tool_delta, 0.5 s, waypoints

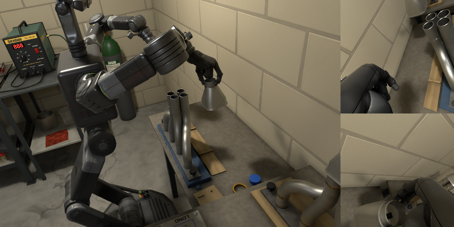R 97 467 938, 11 99 -4, 91 -12 -40, 38, tips 15 20 124, 23 74 126, 5 72 125, -10 43 56, -22 42 51. L -121 493 1287, 0 100 3, -89 -1 45, 31, tips 15 -15 124, 15 -78 125, 6 -44 74, -10 -40 66, -22 -39 60. Base. Camera 876, -7 53 84, 99 13 0

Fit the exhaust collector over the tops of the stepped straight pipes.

R518379434510499504486t504538485i498479494m500482493r500500500l501499501 L500501500500500500501t500501500i500500500m500500500r500500500l500500500 B500500500
